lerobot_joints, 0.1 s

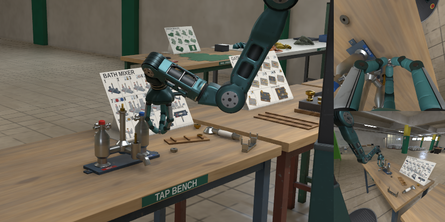R joints -12 16 101 -43 -111 -109, 462 7 999, -2 0 -100, -20 98 0, 10, tips 0 -13 152, 12 7 152, -11 6 151. Torso joints 825. Base. Camera -269 1492 1465, 42 -88 -24, -90 -43 1
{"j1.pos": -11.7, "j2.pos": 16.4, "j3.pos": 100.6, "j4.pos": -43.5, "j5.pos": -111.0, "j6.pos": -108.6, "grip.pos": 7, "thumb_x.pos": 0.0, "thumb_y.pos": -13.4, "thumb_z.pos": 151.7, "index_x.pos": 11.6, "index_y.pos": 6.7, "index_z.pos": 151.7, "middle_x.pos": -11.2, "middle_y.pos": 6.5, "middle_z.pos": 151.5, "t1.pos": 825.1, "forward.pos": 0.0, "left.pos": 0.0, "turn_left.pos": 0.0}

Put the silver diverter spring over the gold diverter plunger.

{"j1.pos": -13.7, "j2.pos": 24.4, "j3.pos": 89.9, "j4.pos": -43.4, "j5.pos": -110.6, "j6.pos": -104.4, "grip.pos": 0, "thumb_x.pos": 0.0, "thumb_y.pos": -7.0, "thumb_z.pos": 148.9, "index_x.pos": 2.9, "index_y.pos": 1.6, "index_z.pos": 147.2, "middle_x.pos": -3.4, "middle_y.pos": 1.6, "middle_z.pos": 146.9, "t1.pos": 825.1, "forward.pos": 0.0, "left.pos": 0.0, "turn_left.pos": 0.0}
